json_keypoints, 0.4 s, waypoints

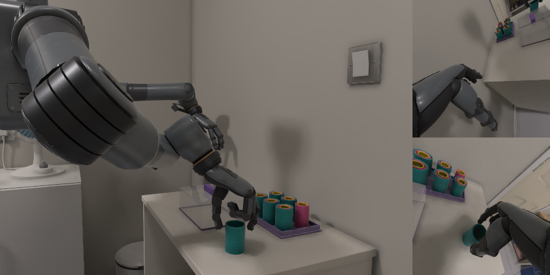R 412 -296 60, 0 0 -100, 77 -64 0, 34, tips 17 10 124, 26 79 125, 6 44 75, -13 40 67. L 659 283 150, -1 1 -100, -50 87 1, 96, tips 17 13 122, 29 -106 123, 6 -107 125, -18 -107 121. Camera 26 -845 319, 49 87 -10, 87 -49 1
{"right": {"points": [412.0, -296.4, 180.4, 391.2, -278.6, 60.5, 433.0, -313.4, 60.4], "thumb": [16.5, 10.5, 123.7], "index": [26.4, 78.7, 125.2], "middle": [5.6, 44.1, 74.6], "ring": [-13.1, 40.2, 66.7]}, "left": {"points": [659.4, 281.9, 270.2, 629.8, 332.9, 150.7, 687.7, 232.4, 149.8], "thumb": [16.9, 12.6, 122.0], "index": [29.1, -106.0, 123.5], "middle": [5.6, -106.9, 124.6], "ring": [-18.0, -107.0, 121.0]}}

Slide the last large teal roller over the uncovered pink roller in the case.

{"right": {"points": [411.9, -296.5, 178.7, 394.6, -281.6, 58.7, 429.5, -310.7, 58.7], "thumb": [16.6, 15.6, 123.7], "index": [25.1, 69.4, 125.2], "middle": [5.6, 43.9, 73.9], "ring": [-13.2, 40.2, 66.8]}, "left": {"points": [659.4, 281.9, 270.2, 629.9, 332.9, 150.7, 687.8, 232.3, 149.8]}}
